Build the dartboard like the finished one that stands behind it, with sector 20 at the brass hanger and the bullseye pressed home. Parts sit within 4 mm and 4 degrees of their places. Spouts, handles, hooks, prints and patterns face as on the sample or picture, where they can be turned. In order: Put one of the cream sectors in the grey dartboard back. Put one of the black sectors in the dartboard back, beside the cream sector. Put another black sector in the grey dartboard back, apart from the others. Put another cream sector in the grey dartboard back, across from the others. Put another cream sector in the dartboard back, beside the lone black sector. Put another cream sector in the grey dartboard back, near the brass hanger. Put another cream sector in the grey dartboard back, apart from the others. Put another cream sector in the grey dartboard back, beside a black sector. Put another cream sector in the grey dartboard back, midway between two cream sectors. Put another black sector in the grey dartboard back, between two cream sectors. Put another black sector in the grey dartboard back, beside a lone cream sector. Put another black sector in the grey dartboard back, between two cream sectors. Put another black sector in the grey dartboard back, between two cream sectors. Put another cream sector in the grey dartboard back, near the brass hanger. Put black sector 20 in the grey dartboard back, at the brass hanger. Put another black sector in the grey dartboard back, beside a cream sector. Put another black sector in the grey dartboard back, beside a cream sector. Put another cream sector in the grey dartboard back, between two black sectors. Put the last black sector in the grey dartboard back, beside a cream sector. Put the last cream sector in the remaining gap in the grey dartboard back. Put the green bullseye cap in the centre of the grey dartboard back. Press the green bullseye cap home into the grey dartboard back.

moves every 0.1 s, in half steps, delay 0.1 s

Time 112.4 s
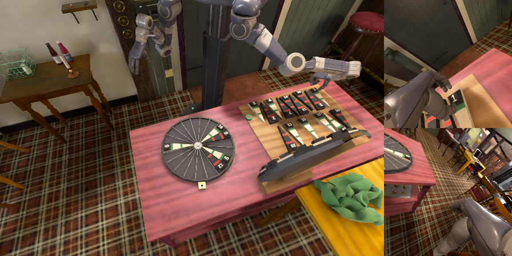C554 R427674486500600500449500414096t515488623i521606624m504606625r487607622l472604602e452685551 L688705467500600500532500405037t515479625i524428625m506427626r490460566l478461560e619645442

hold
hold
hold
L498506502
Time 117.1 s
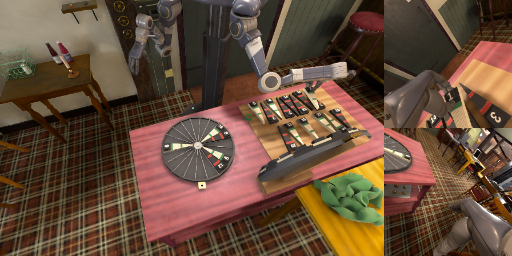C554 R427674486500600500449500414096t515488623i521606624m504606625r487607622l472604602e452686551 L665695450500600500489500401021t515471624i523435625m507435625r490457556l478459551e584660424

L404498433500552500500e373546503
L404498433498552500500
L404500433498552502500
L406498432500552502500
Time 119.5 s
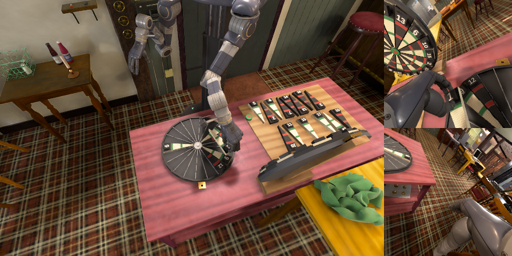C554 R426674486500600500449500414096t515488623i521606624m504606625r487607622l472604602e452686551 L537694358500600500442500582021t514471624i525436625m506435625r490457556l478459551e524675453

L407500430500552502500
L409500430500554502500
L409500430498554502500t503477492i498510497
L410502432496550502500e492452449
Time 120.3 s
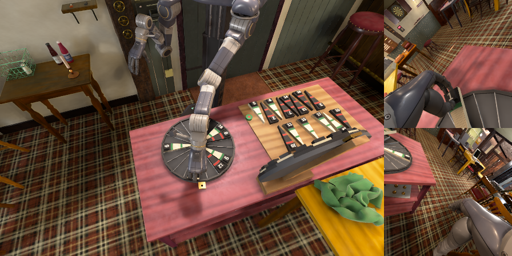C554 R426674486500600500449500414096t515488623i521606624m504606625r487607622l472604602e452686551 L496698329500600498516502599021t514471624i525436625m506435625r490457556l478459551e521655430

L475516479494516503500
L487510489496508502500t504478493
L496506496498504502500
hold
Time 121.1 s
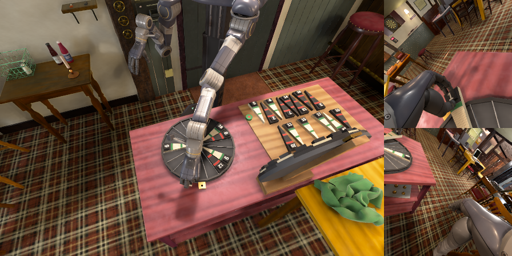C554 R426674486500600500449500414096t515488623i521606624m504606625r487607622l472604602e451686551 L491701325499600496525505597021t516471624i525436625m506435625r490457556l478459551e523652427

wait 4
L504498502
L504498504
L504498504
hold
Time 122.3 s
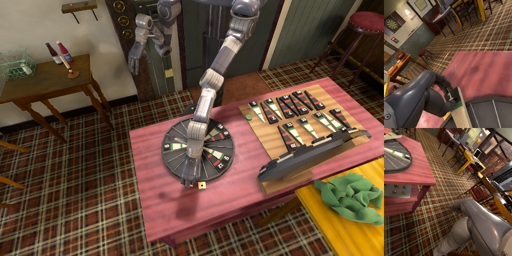C554 R426674486500600500449500414096t515488623i521606624m504606625r487607622l472604602e451686551 L492702325499600494525506597021t516471624i525436625m506435625r490457556l478459551e523654428

L505518505
L504516514
L505512522
L507506529
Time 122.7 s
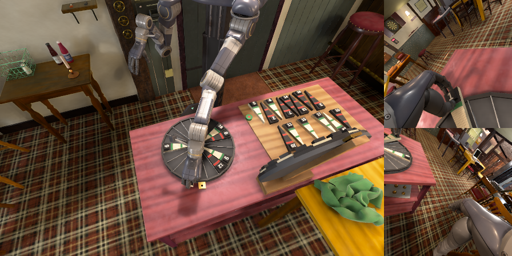C554 R426674486500600500449500414096t515488623i521606624m504606625r487607622l472604602e451686551 L493706327498600494526506596021t516471624i525436625m506435625r490457556l478459551e523657430

L510502533
L510500533
L509500529
L507500521
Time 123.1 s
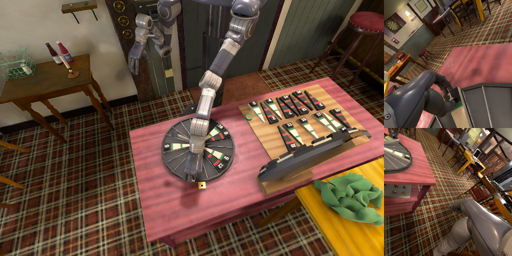C554 R426674486500600500449500414096t515488623i521606624m504606625r487607622l472604602e451686551 L495707334498600493526507596021t516471624i525436625m506435625r490457556l478459551e522664437

L506500515502500498500
L503502510504500498500
L502504502506500499500
L502508498508500499500
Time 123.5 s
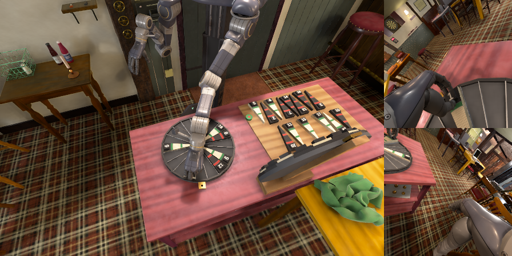C554 R426674486500600500449500414096t515488623i521606624m504606625r487607622l472604602e451686551 L495708336500600496526504597021t516471624i525436625m506436625r490457556l478459551e522664438

L502508498506500497500
L500504498504500500500
L502502500
L502502502
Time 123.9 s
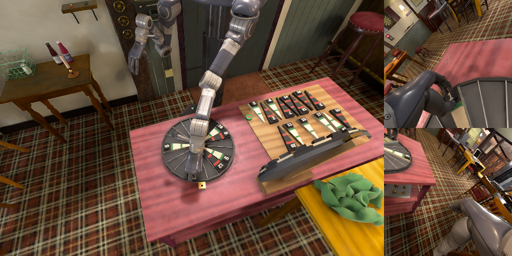C554 R426674486500600500449500414096t515488623i521606624m504606625r487607622l472604602e451686551 L495709335500600500526500597021t516471624i525436625m506436625r490457556l478459551e523662436

Lt501478493i498511497
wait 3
Lt501483495i499508498m500508497
L502498502t500494499i500503499m500503499
L502496502t500501500i500499500m500499500
Lt500502500i500498500m500498500
L502490502t500503500i500497500m500497500
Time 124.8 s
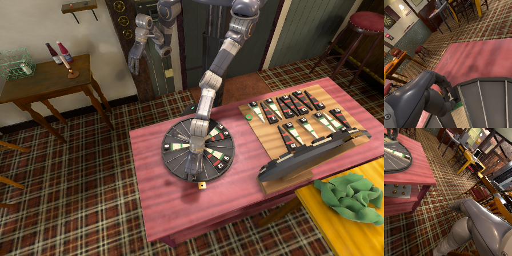C554 R426674486500600500449500414096t515488623i521606624m504606625r487607622l472604602e451686551 L495709335500600500526500597024t515473625i525434626m506434625r490457556l478459551e523662436

L502484502t500504500i500496500m500496500
L500476500t500505500i500494500m500495500r500502504l500500503
L502468502m500496500r500501504l500501503
L509462505500498500500i499497500r500502507l501502506
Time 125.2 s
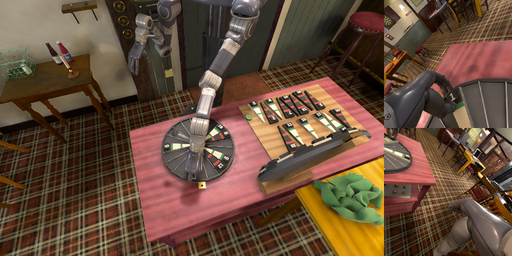C554 R426674486500600500449500414096t515488623i521606624m504606625r487607622l472604602e451686551 L495705335500600500526500597033t515477625i525429626m506429625r490458558l478459552e522662436

L517458508l500501503
L532460516500498500500r500500504
L549470524500496500500r500500502l500500502
L568480532500492500500r500500502e505524524
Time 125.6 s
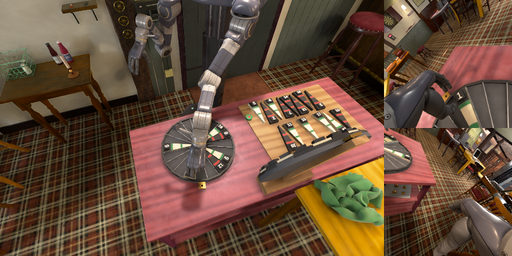C554 R426674486500600500449500414096t515488623i521606624m504606625r487607622l472604602e451686551 L499698337500600499524501597036t515479625i524427626m506428625r490459563l478460556e521663437

L585488540502490500500e509528529
L602494549502490500500r500500502l500500502
L615498553500488500500
L619500557500488500500l501500501
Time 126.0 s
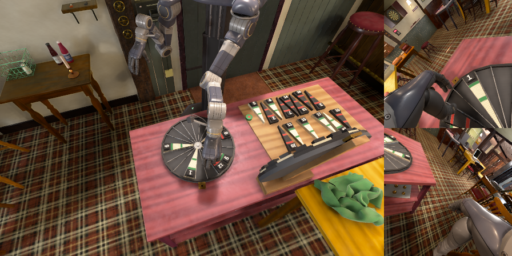C554 R426674486500600500449500414096t515488623i521606624m504606625r487607622l472604602e452686551 L517695345500600500518500598036t515479625i524427626m506428625r490459565l478460558e524670444

L619500557502488500500
L619500557502488500500
L619502557502488500500
L619502555502488500500e528518515
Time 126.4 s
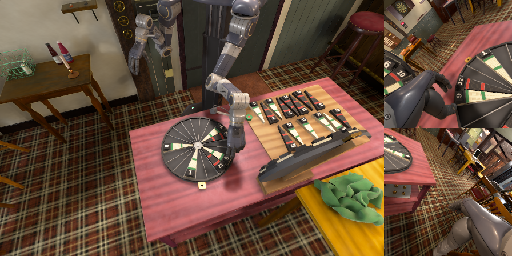C554 R426674486500600500449500414096t515488623i521606624m504606625r487607622l472604602e452686551 L547695359500600499507501600036t515479625i524427626m506428625r490459566l479460559e535680452

L619500555500488500500e525514509
L617500557500488500500
L617500557502488500500
L619498557502488500500
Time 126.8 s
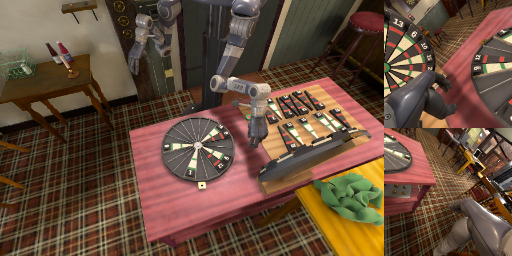C554 R426674486500600500449500414096t515488623i521606624m504606625r487607622l472604602e452686551 L573695371500600499498501600036t515479625i524427626m506428625r490459566l479460559e541682453

L619500557500488500500
L617500555500486500500
L617500555500486500500
L617500557500488500500e538486459
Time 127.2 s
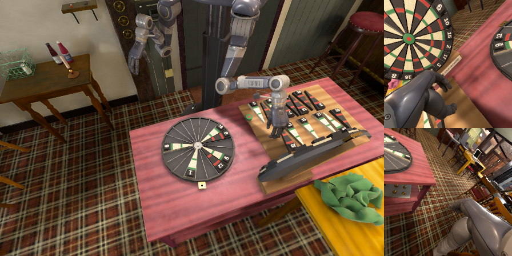C554 R426674486500600500449500414096t515488623i521606624m504606625r487607622l472604602e452686551 L597695382500600500489500599036t515479625i524427626m506428625r490459566l479460559e547683450

L617500557500488500500e545482454
L617498555500488498500e557480455
L617498557502488498500
L617500557502488500500
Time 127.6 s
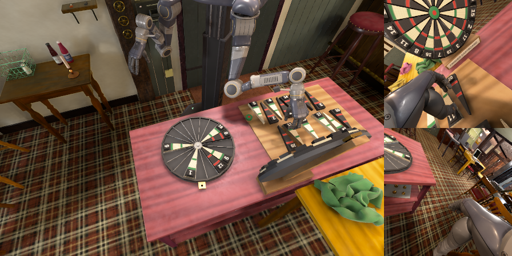C554 R426674486500600500449500414096t515488623i521606624m504606625r487607622l472604602e452686551 L627695395500600499479500598036t515479625i524427626m506428625r490459566l479460559e562678438

L617500557500488500500
L617502557500486498500
L615506557500486498500
L605514552500488498500
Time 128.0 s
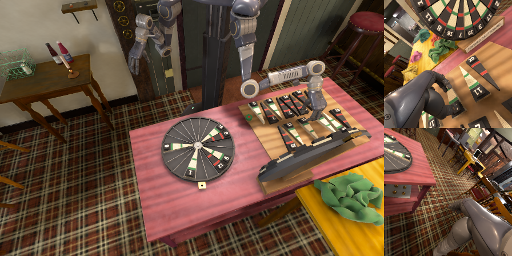C554 R427674486500600500449500414096t515488623i521606624m504606625r487607622l472604602e452686551 L653696407499600500469500595036t515479625i524427626m506428625r490459566l479460559e581671434

L590520546500490498500e565474505
L570526534500492498500
L551528526500494498500
L534524518
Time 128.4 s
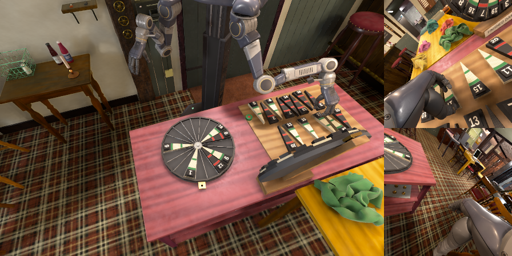C554 R427674486500600500449500414096t515488623i521606624m504606625r487607622l472604602e452686551 L672701416499600500463500593036t515479625i524427626m506428625r490459566l479460559e593667435

L519518512
L509510507500498500500
hold
hold
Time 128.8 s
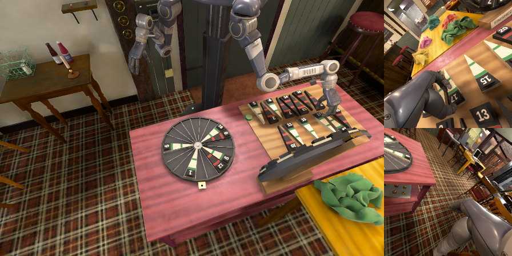C554 R427674486500600500449500414096t515488623i521606624m504606625r487607622l472604602e452686551 L676705418500600500462500592036t515479625i524427626m506428625r490459566l479460559e595666437

hold
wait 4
L498500502
hold
L498498502
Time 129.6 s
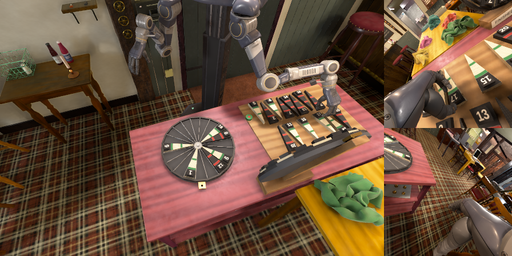C554 R427674486500600500449500414096t515488623i521606624m504606625r487607622l472604602e452686551 L676705418500600500462500592036t515479625i524427626m506428625r490459566l479460559e595667437

hold
hold
L498504502
L498512502
L498516502
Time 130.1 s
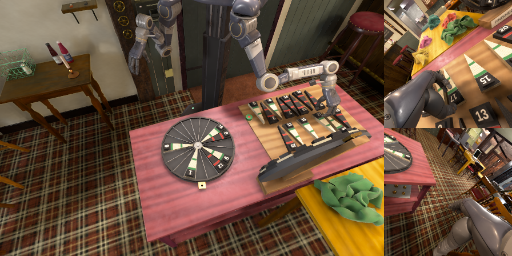C554 R427674486500600500449500414096t515488623i521606624m504606625r487607622l472604602e452686551 L675706418500600500462500592036t515479625i524427626m506428625r490459566l479460559e595667437

L498518502
L500514502
L500510502
L500506502
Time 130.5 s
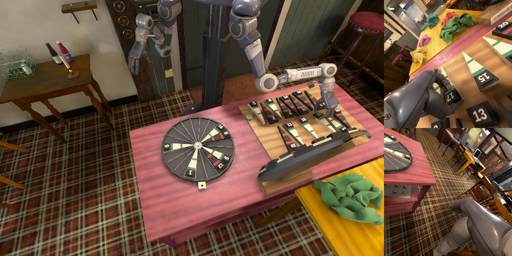C554 R427674486500600500449500414096t515488623i521606624m504606625r487607622l472604602e452686551 L675709418500600500462500592036t515479625i524427626m506428625r490459566l479460559e594668438

hold
L498500502
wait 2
L500498502
Lt500495500i500505500m500504500
Lt500494500i500506500m500505500
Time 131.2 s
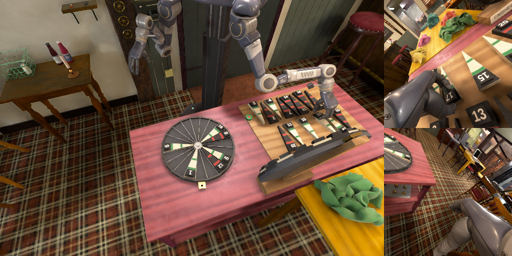C554 R427674486500600500449500414096t515488623i521606624m504606625r487607622l472604602e452686551 L675710418500600500462500592036t515479625i524427626m506428625r490459566l479460559e594668438

Li500506500m500505500
Lt500495500i500506500m500505500
Lt500495500i500506500m500505500
Lt499500500i500504500m500505500
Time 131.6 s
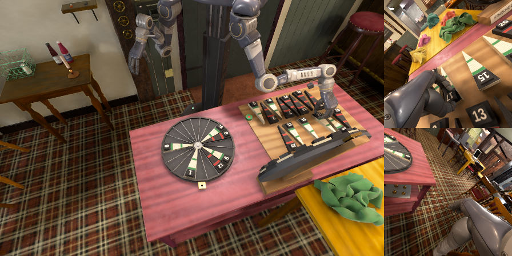C554 R427674486500600500449500414096t515488623i521606624m504606625r487607622l472604602e452686551 L675710418500600500462500592025t515473625i524434626m506433625r490459566l479460559e594668438

Lt500494498i500503499m500502499r500500499
Lt501485495i499506497m500505497r500500497l500500498
Lt502475492i498510496m499508496
Li498511496m499510495r500500497l500500497
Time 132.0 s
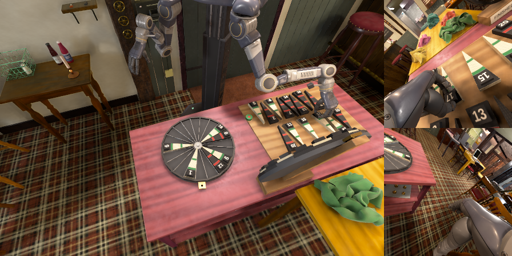C554 R427674486500600500449500414096t515488623i521606624m504606625r487607622l472604602e452686551 L675710418500600500462500592022t515473624i524436626m507435625r490459566l479460559e594668438

Lr500500497
L498492502t503478493i499512497r500500497l501499498
L498486502r500500497l501499498
L500476502r500500497l500499498
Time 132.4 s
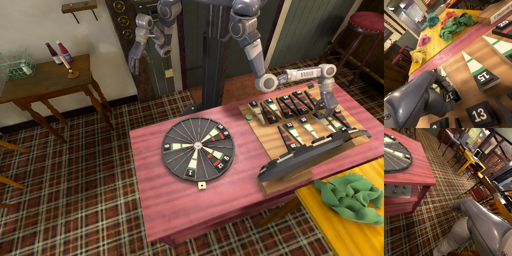C554 R427674486500600500449500414096t515488623i521606624m504606625r487607622l472604602e452686551 L675709418500600500462500592021t515471624i524436625m506436625r490459561l479460555e594668438

L500468502
L494460499m500510496r500499497l500500498
L485456494
L470458483l500499498
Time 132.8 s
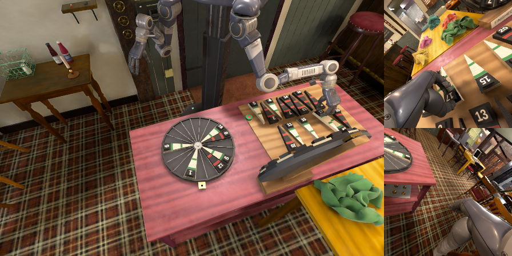C554 R427674486500600500449500414096t515488623i521606624m504606625r487607622l472604602e452686551 L674702417500600500461500592021t515471624i524436626m506436625r490459558l479459553e594667436

L455466475r499499498e465502480
L440476465e449510480
L426482454e436518485
L409488446e421526493
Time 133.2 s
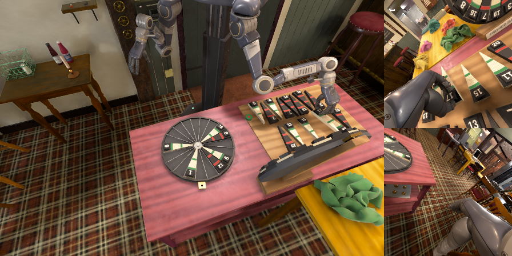C554 R427674486500600500449500414096t515488623i521606624m504606625r487607622l472604602e452686551 L663696410500600500461500592021t515471624i524436626m507436625r490458556l478458552e583669432

L397494444e412530504
L391498444e409530515
L389498448e412528524
L388498455
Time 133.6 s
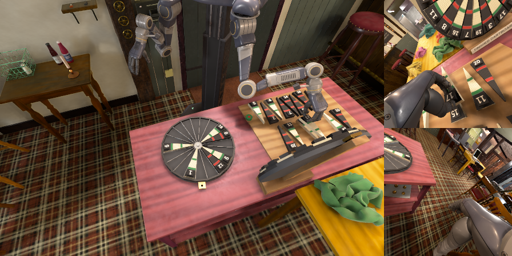C554 R426674486500600500449500414096t515488623i521606624m504606625r487607622l472604602e452685551 L640694397500600500461500592021t515471624i524436626m507436625r490458556l478458551e563676436

L384498459500502500500
L381500465
L380500474
L379498482
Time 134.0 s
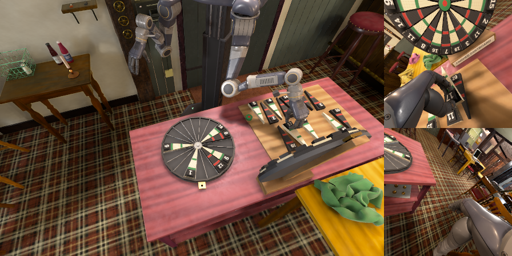C554 R426674486500600500449500414096t515488623i521606624m504606625r487607622l472604602e452686551 L614695389501600500462500592021t515471624i524436626m507436625r490458556l478458551e548682449

L378498490e464522575
L377500496e479520579
L376500504e499518581
L375498513
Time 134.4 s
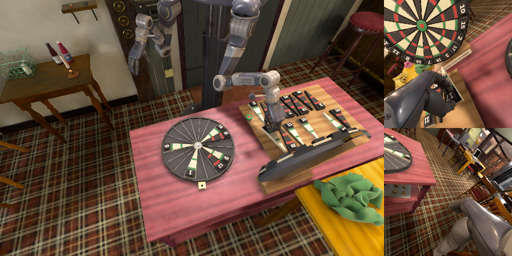C554 R426674486500600500449500414096t515488623i521606624m504606625r487607622l472604602e452686551 L586694387501600500462500592021t515471624i524436626m507436625r490458556l478458551e544687467

L377500518
L380500524500502502500
L379500530
L379500534
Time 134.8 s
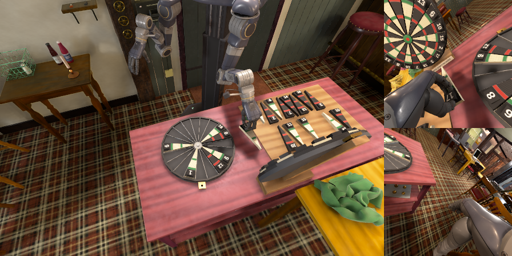C554 R426674486500600500449500414096t515488623i521606624m504606625r487607622l472604602e452686551 L559694392501600500463501593021t515471624i524436626m507436625r490458556l478458551e552690480

L382500538
L384500542
L386500545
L387498547t504477493i498512496m499509497r500499500l500500499
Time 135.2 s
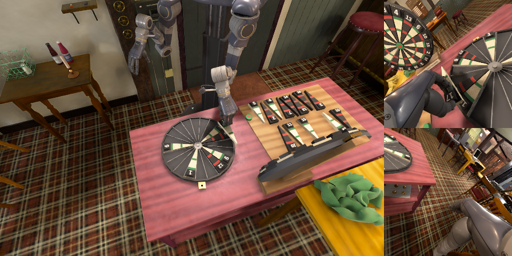C554 R426674486500600500449500414096t515488623i521606624m504606625r487607622l472604602e452686551 L532695401501600500463501593021t515471624i524436626m507436625r490458556l478458551e552690481

L387498549e456492505
L387502551e451490510
L391504551502502502500e449488510
L403508546
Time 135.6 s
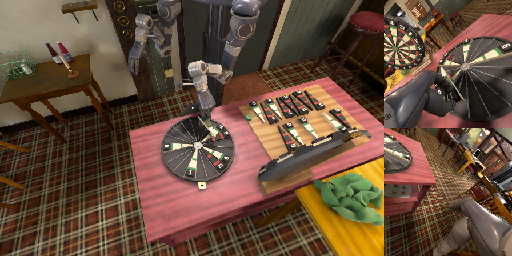C554 R426674486500600500449500414096t515488623i521606624m504606625r487607622l472604602e452685551 L510695411501600500463501593021t516471624i524436626m506435625r490457556l478458551e544688482

L416514540504500504500
L435518534504500504500
L452518524504500504500
L470516516
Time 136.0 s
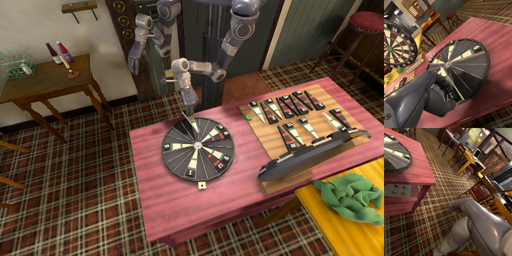C554 R426674486500600500449500414096t515488623i521606624m504606625r487607622l472604602e452686551 L489698421499600502463498593021t516471624i524436626m506435625r490457556l478458551e535685484

L483512510504500502500
L493506505
hold
L502500500
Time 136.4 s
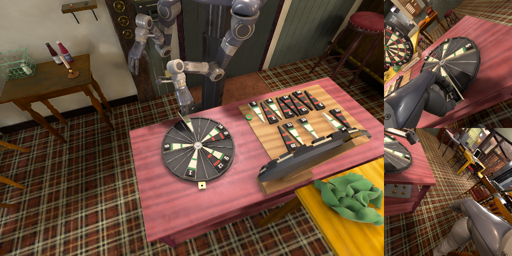C554 R426674486500600500449500414096t515488623i521606624m504606625r487607622l472604602e452686551 L485700423499600504463495593021t516471624i524436626m506435625r490457556l478458551e533685485

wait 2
Lt502478492
hold
L504500500
L506500499
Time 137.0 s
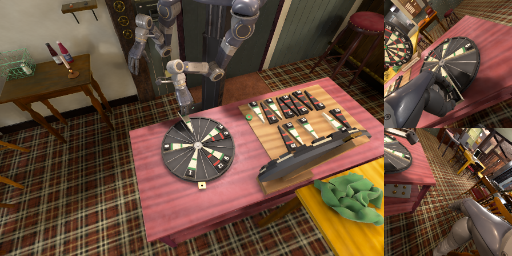C554 R426674486500600500449500414096t515488623i521606624m504606625r487607622l472604602e452686551 L485701423498600505463495593021t516471624i524436626m506435625r490457556l478458551e534685485

hold
hold
hold
L504506502
L504514500498502502500
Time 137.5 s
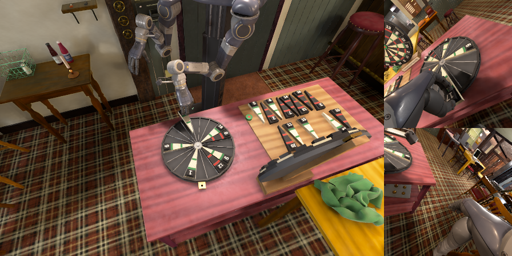C554 R426674486500600500449500414096t515488623i521606624m504606625r487607622l472604602e452686551 L486701422498600505463495593021t516471624i524436626m506435625r490457556l478458551e534685485

L504518498
L505518495
L507516489
L508512483
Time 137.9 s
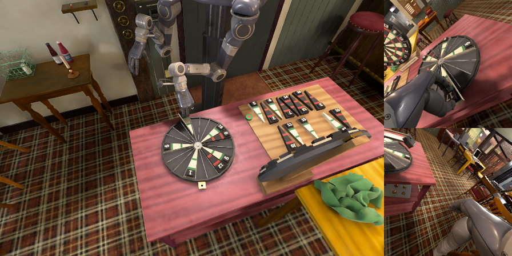C554 R426674486500600500449500414096t515488623i521606624m504606625r487607622l472604602e452686551 L486705422498600504464495593021t516471624i524436626m506435625r490457556l478458551e537686485

L511508477
L515504472
L515500472
L513498474
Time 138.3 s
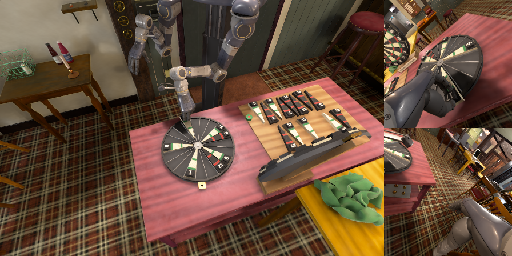C554 R426674486500600500449500414096t515488623i521606624m504606625r487607622l472604602e452686551 L488707416498600504464495593021t516471624i524436626m506435625r490457556l478458551e537686483

L510498479
L509500487498498500500
L505504495496500498500
L502506500494500499500
